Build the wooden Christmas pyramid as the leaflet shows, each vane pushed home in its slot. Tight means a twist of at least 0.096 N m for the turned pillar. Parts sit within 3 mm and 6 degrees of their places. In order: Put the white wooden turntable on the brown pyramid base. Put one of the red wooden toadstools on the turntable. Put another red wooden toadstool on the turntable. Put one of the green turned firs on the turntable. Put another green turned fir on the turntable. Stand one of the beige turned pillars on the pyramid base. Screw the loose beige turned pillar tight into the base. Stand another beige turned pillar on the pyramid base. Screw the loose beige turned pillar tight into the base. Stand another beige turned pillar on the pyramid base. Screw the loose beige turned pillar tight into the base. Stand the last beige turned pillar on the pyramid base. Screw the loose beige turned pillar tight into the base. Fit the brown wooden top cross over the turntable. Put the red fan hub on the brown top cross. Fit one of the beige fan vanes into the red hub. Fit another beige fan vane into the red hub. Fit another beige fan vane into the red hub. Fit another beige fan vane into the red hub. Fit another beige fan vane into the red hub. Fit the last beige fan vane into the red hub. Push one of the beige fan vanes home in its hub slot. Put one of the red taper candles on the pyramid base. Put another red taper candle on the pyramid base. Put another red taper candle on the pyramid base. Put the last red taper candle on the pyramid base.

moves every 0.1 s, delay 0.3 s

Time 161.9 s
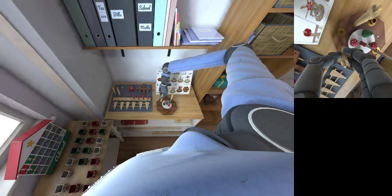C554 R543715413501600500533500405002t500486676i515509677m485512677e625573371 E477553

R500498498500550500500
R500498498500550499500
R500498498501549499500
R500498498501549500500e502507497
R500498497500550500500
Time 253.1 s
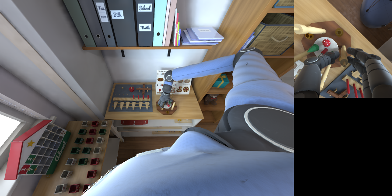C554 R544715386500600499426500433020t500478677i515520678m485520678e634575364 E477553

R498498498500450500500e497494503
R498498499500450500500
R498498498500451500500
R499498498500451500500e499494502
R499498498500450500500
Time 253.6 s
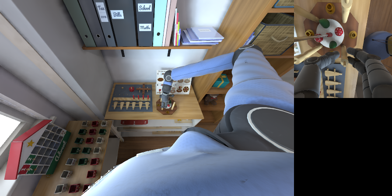C554 R543715386501600500507500400020t500478677i515520678m485520678e632573366 E477553

R498499498500450500500
R499499497500450500500e499493502
R499498497500451500500
R499498498500451500500t500502500m500498500
R500499498500450500500t500505500i500496501m500494500e498494502
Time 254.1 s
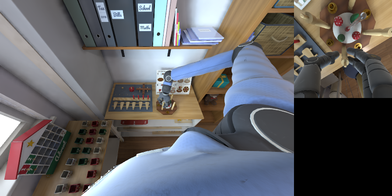C554 R542715385500600501583500444020t500478677i515520678m485520678e631570368 E477553

R501499497500450500500
R499498498500458500500t500505500i500496500m500494499
R499498498500477500500t500505500i500494500m500494500
R500498499500492500500t500505500i500494500m500499500
R500498499t500499500
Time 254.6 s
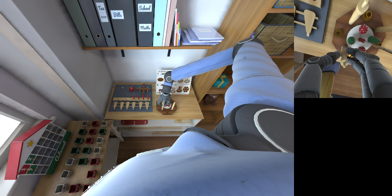C554 R543715385499600501595500530011t500482677i515517679m485516678e629566370 E477553

Rt500502499i500499499m500497499
Rt500506497i500497498m500494498
Rt500510496i500496497m500492497
R499499499500508500500t500512495i500493497m500491496
R499499500500527500500t500516493i500490496m500487495e501503499
R499498500500543500500
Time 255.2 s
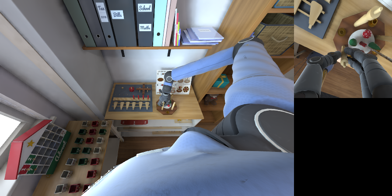C554 R543715385499600501591500543006t500484677i515512678m485514679e629565370 E477553

R499498501500549500500t500516493m500486495
R500498501500549500500t500518492i500488495m500485494e503506497
R500498501501550500500t500520491i500486494m500484493
R501498500501550499500t500521490m500483493
R501498500500550499500i500486494
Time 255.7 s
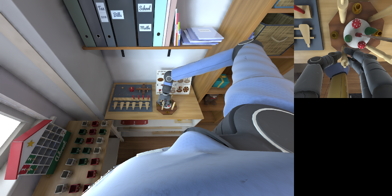C554 R542715385500600500598501482003t500486676i515511677m485512678e630567369 E477553

R501498500500550500500e504507496
R501498500501550500500
R501498499501550500500e503504497
R502498499500550500500
R501498499500549500500
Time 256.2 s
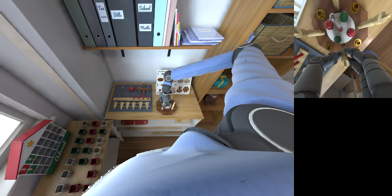C554 R543715386501600500546500411002t500486676i515510677m485512678e631571367 E477553

R501498498501549499500
R501498498501550499500e503505497
R501498497500550500500
R501498497500550500500
R500498497500550500500e504505496
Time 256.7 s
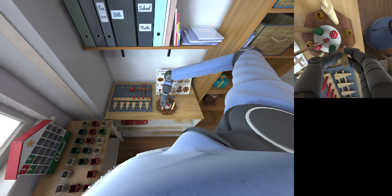C554 R544715386501600500459500409002t500487676i515510677m485512678e633574365 E477553

R500498497500550499500
R500498497500550499500
R499498496501550500500e504506495
R499498496501550500500e503504496
R498498497500550500500e502504497
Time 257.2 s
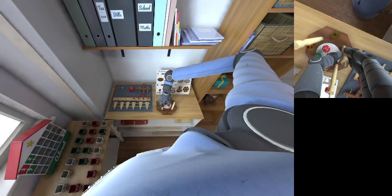C554 R544715385500600499403500477002t500487676i515510677m485512678e635576364 E477553

R498498497500550500500
R498498497500549500500
R497498497500549500500e502505497
R497498498500550500500
R497498498500550500500
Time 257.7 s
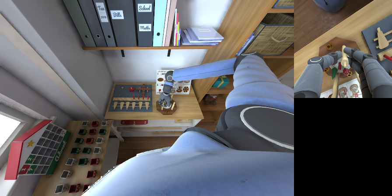C554 R544715384499600499422500563002t500487676i515510677m485512678e637579362 E477553

R497498498500550500500e501504498
R497498498500539500500t500518491i500488494m500486493
R497498499500520500500t500508496i500496498m500494497
Rt500497499i500505500m500503499
Rt500493500i500508501m500506500
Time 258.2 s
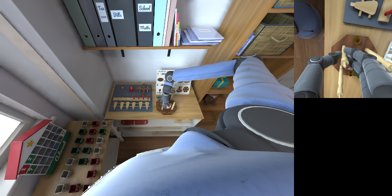C554 R543715384499600500493500600002t500487676i515510677m485512678e637582360 E477553

Rt500493501i500508501m500506500
R499498499i500507501m500505500
R500499499500488500500t500497500m500506500
R501499499500469500500t500498500m500503500
R501498500500456500500t500499500m500501500
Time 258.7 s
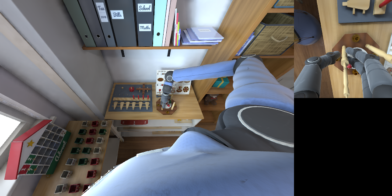C554 R543715384499600500511500599016t500480676i515518678m485518678e637582360 E477553

R501498500500451500500e498494503
R501498500500450500500m500499500
R501499500500450500500
R501499500500451500500e498495503
R500499500500451500500
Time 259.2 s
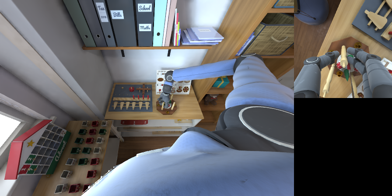C554 R543715384499600499448500586021t500478677i515521678m485521678e637581361 E477553

R500498500500450500500
R500498500500450500500e497495503
R500498500500451500500
R499498500500451500500
R499498500500450500500e496495504
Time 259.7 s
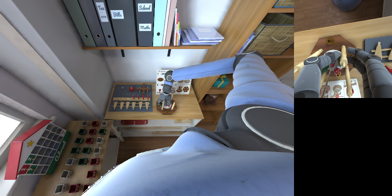C554 R544715385500600499401500512021t500478677i515521678m485521678e636578363 E477553

R499498500500450500500
R499499499500450500500
R498499499500451500500e498495503
R498499499500451500500
R498498499500450500500
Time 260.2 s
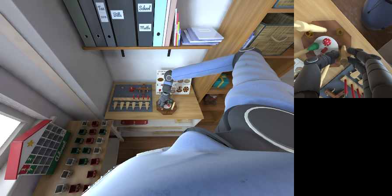C554 R544715386501600499429500429021t500478677i515521678m485521678e634575365 E477553

R498498499500450500500e498494503
R498498499500451500500
R498498498500451500500
R499498498500450500500e499493502
R499499498500450500500
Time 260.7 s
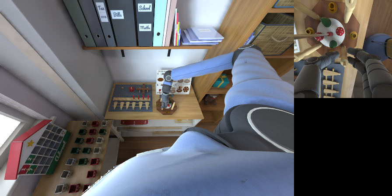C554 R543715386501600500512500401021t500478677i515521678m485521678e632572367 E477553

R498498498500451500500
R499499497500451500500e499494502
R499498497500450500500
R499498498500450500500t500505500i500495500m500496500
R500498498499451500500e498494502
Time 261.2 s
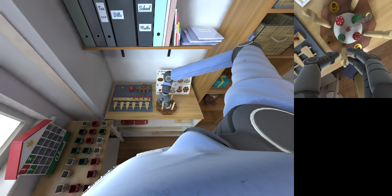C554 R542715385500600501586500448021t500478677i515521678m485521678e630570368 E477553

R500499497499451500500t500505500i500495500m500495500
R499498498500465500500t500505500i500495500m500495500
R500499498500484500500t500505500i500495500m500495500
Rt500501500i500495500m500495500
Rt500502499i500499499m500499499
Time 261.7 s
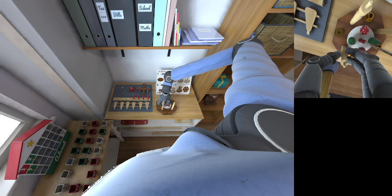C554 R542715385500600500594500534011t500483677i515516678m485517678e629566370 E477553

Rt500510495i500494497m500494497
Rt500519492i500488495m500489495
R499498499500501500500t500522489i500485493m500485494
R499498499501515500500t500521490i500486494e502500499
R500498500501534500500
R500498501500546500500i500488495
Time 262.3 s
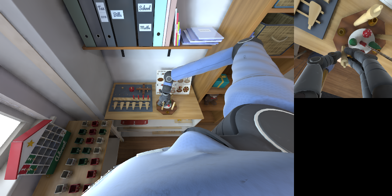C554 R542715385500600500591500540005t500485676i515512677m485513677e629566370 E477553

R500498501500550500500e503507497
R500498501501550500500
R500498500501550500500
R501498500500550500500e502506497
R501498500500550500500
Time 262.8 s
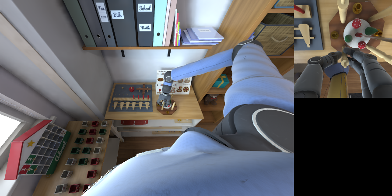C554 R542715385500600500598500482002t500487676i515510677m485513677e630568369 E477553

R501498500500550500500
R501498500501550500500
R501498499501550499500e504505497
R501498499500550499500
R501498499500550500500
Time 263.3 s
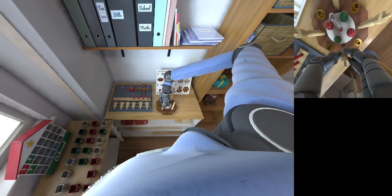C554 R543715386500600500546500411002t500487676i515510677m485513677e632571367 E477553

R501498498501550500500e504504496
R501498498501549500500
R500498498500549500500
R500498498500550500500
R500498498500550499500e503505497
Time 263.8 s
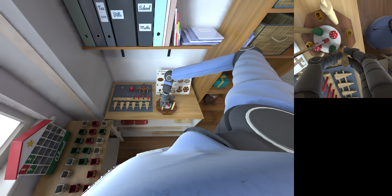C554 R544715386500600500458500409002t500487676i515510677m485513677e634574365 E477553

R500498498500550499500m500485493
R500498498500544499500
R500498498501533500500
R500498498501525500500e502501498
R500498498500522500500
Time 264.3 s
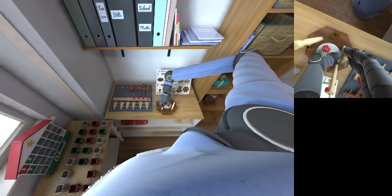C554 R544715385500600499403500477002t500487676i515510677m485513677e635577364 E477553

R499498498500521500500
R500498498500521499500
R500498498500521499500
R499498498500521500500
R499498498500518500500
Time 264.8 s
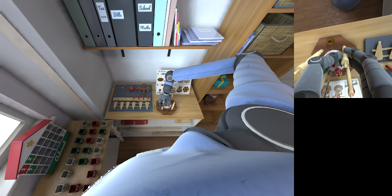C554 R544715385499600499404500527002t500487676i515510677m485513677e636578362 E477553

R500498498500513500500
R500498499500509500500
R500498499500507500500e499497501
R500498499500507499500
R499498499500507499500
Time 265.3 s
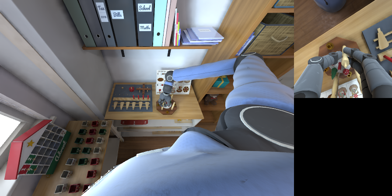C554 R544715384499600499417500556001t500488676i515509677m485514677e637580361 E477553

R500498499500507500500
R500498499500499500500
hold
hold
hold
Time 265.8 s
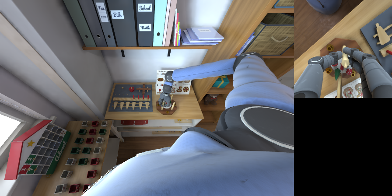C554 R544715384500600499425500566001t500488676i515508676m485515677e637579362 E477553

hold
Rt500515493i500491496m500487495
Rt500506498i500497499m500495499
Rt500499500i500501500m500501500
Rt500498500i500502500m500502500
Rt500497500i500503500m500503500
Rt500496500i500504500m500504500
Rt500490500i500513501m500509500
Ri500516501m500510500
